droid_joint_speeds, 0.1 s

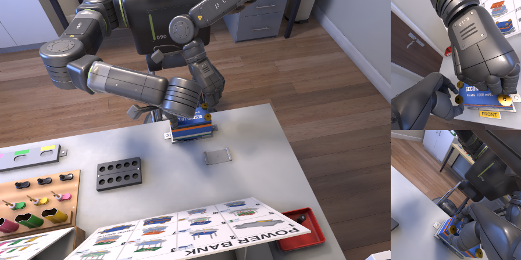R joints 110 13 -95 72 131 -112 -122, 454 -53 107, 0 0 -100, -99 -12 0, 15, tips 15 26 124, 15 68 125, 7 44 74, -10 40 66, -22 39 60. L joints 142 13 -116 124 88 -81 131, 415 52 107, 0 0 -100, -89 -46 0, 15, tips 15 -26 125, 15 -68 126, 6 -44 74, -10 -40 66, -22 -40 60. Torso joints 173. Base. Camera 899 -52 669, -57 8 -82, 19 98 -3

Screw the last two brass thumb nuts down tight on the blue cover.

[0.05, 0.01, -0.08, 0.02, 0.04, 0.04, -0.06, 0.85, 0.000, 0.000, 0.000, 0.000, 0.000, 0.000, 0.000, 0.000, 0.000, 0.000, 0.000, 0.000, 0.000, 0.000, 0.000, 0.00, -0.01, 0.00, 0.00, 0.00, 0.00, 0.01, 0.84, 0.000, 0.000, 0.000, 0.000, 0.000, 0.000, 0.000, 0.000, 0.000, 0.000, 0.000, 0.000, 0.000, 0.000, 0.000, -0.005, 0.000, 0.000, 0.00]
